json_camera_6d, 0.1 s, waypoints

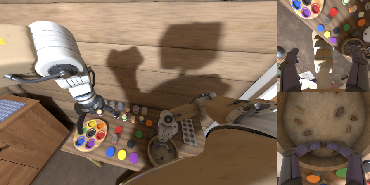R 141 377 652, 0 74 67, -89 30 -33, 13, tips 0 -16 130, 0 14 130. L -165 126 391, 0 74 67, 85 -35 39, 126, tips 0 75 146, 0 -74 147. Base. Head -32 42. Camera 746, 0 -74 -67
{"right": {"position": [0.141, 0.377, 0.652], "rotation": [0.447, 0.602, -0.662, -0.895, 0.300, -0.331], "gripper": 0.013, "thumb": [0.000, -0.016, 0.130], "index": [0.000, 0.014, 0.130]}, "left": {"position": [-0.165, 0.126, 0.391], "rotation": [-0.528, -0.569, 0.630, 0.849, -0.354, 0.393], "gripper": 0.126, "thumb": [0.000, 0.075, 0.146], "index": [0.000, -0.074, 0.147]}, "base": [0.000, 0.000, 0.000], "head": [-0.557, 0.732]}

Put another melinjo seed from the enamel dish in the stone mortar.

{"right": {"position": [0.141, 0.374, 0.650], "rotation": [0.447, 0.602, -0.662, -0.895, 0.301, -0.331], "gripper": 0.018, "thumb": [0.000, -0.018, 0.130], "index": [0.000, 0.018, 0.130]}, "left": {"position": [-0.165, 0.126, 0.391], "rotation": [-0.528, -0.569, 0.630, 0.849, -0.354, 0.393], "gripper": 0.126, "thumb": [0.000, 0.075, 0.146], "index": [0.000, -0.074, 0.147]}, "base": [0.000, -0.001, 0.000], "head": [-0.550, 0.735]}
